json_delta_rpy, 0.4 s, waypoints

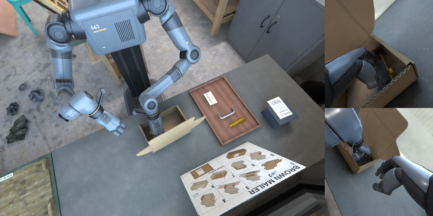R 491 -124 968, 0 -1 -100, 82 57 0, 23, tips 17 27 123, 25 67 125, 6 67 125, -14 67 121. L 547 39 819, 0 0 -100, -100 -4 0, 96, tips 17 9 123, 29 -103 124, 6 -103 125, -18 -103 121. Base. Camera 770 68 1690, -38 5 -92, 30 95 -7

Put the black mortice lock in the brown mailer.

{"right": {"grip": 0.25, "thumb": {"thumb_x": 0.1, "thumb_y": -0.3, "thumb_z": 0.1}, "index": {"index_x": -0.2, "index_y": 0.2, "index_z": 0.0}, "middle": {"middle_x": 0.0, "middle_y": 0.2, "middle_z": 0.1}, "ring": {"ring_x": -0.2, "ring_y": -0.1, "ring_z": 0.0}}, "left": {"position": {"x": 2.9, "y": 0.8, "z": 0.9}, "grip": 0.89, "thumb": {"thumb_x": -0.1, "thumb_y": -7.1, "thumb_z": 2.0}, "index": {"index_x": -0.1, "index_y": 4.2, "index_z": 1.1}, "middle": {"middle_x": 0.0, "middle_y": 2.0, "middle_z": 0.0}, "ring": {"ring_x": 0.0, "ring_y": 5.0, "ring_z": 0.0}}}
